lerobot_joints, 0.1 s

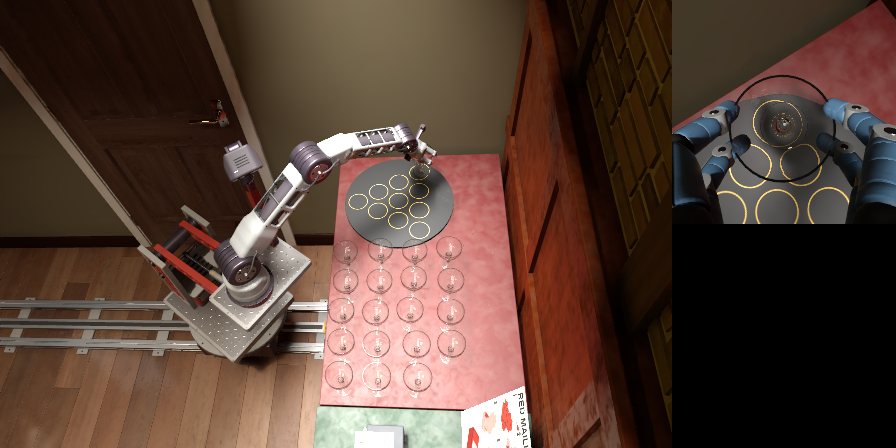R joints -74 49 68 18 36 57, 498 794 147, -4 49 -87, 100 8 0, 76, tips 19 -48 147, 18 44 147, -18 40 147, -18 -42 147. Torso joints 312. Base. Camera 1355 -383 1852, -45 36 -82, 76 64 -13
{"j1.pos": -73.6, "j2.pos": 49.0, "j3.pos": 68.2, "j4.pos": 17.6, "j5.pos": 36.2, "j6.pos": 57.0, "grip.pos": 60, "thumb_x.pos": 18.5, "thumb_y.pos": -48.1, "thumb_z.pos": 146.8, "index_x.pos": 18.4, "index_y.pos": 43.6, "index_z.pos": 146.7, "middle_x.pos": -18.4, "middle_y.pos": 39.6, "middle_z.pos": 146.7, "ring_x.pos": -18.4, "ring_y.pos": -42.4, "ring_z.pos": 146.7, "t1.pos": 312.2, "forward.pos": 0.0, "left.pos": 0.0, "turn_left.pos": 0.0}

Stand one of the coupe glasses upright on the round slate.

{"j1.pos": -75.2, "j2.pos": 49.9, "j3.pos": 67.2, "j4.pos": 17.6, "j5.pos": 36.1, "j6.pos": 58.0, "grip.pos": 48, "thumb_x.pos": 18.4, "thumb_y.pos": -39.2, "thumb_z.pos": 146.8, "index_x.pos": 18.4, "index_y.pos": 25.6, "index_z.pos": 144.6, "middle_x.pos": -18.4, "middle_y.pos": 25.8, "middle_z.pos": 144.7, "ring_x.pos": -18.4, "ring_y.pos": -24.8, "ring_z.pos": 144.7, "t1.pos": 312.2, "forward.pos": -0.1, "left.pos": 0.0, "turn_left.pos": 0.0}
